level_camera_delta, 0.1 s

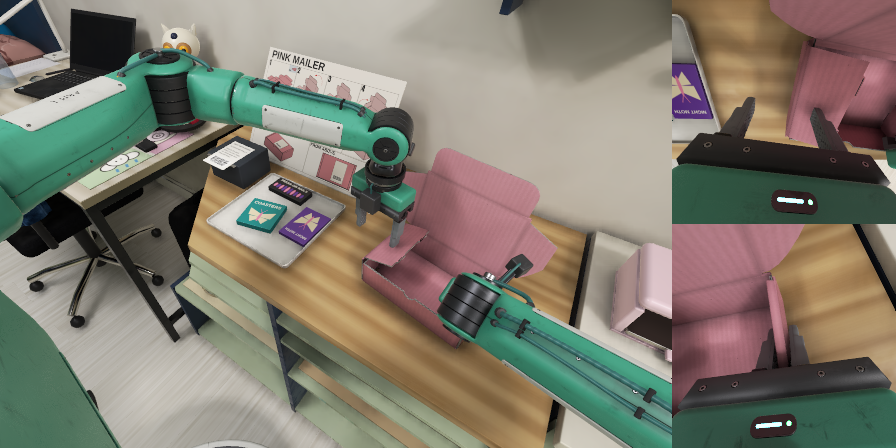R 276 554 341, 43 78 45, 72 1 -70, 14. L 89 482 480, 1 100 0, 72 0 -69, 74. Base. Camera 575, 1 70 72, 100 -1 0

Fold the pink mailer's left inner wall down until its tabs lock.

R506520502503502495499 L521515483502501499501 B500500500
